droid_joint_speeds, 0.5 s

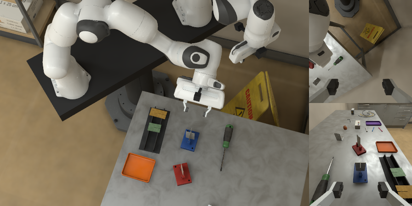R joints 60 24 -14 105 -57 74 -55, 585 -19 146, 56 -67 -50, -77 -64 0, 64. L joints 15 -8 -2 111 0 77 13, 566 245 321, 0 0 -100, 0 100 0, 80. Camera 1180 -481 1869, -38 18 -91, 53 84 -5

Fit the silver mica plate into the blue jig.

done
